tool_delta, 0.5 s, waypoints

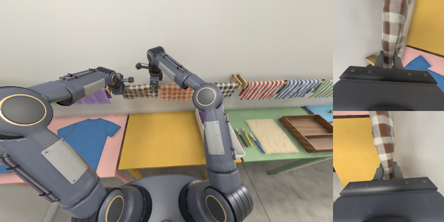R -84 434 585, -17 96 23, -3 -24 97, 25. L -270 436 572, -4 77 64, 4 64 -77, 24. Base. Head -3 49. Camera 803, 0 75 66, 100 0 0

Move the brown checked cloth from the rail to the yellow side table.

R499500495500501500498 L500499494501500500497 B500500500 E499500
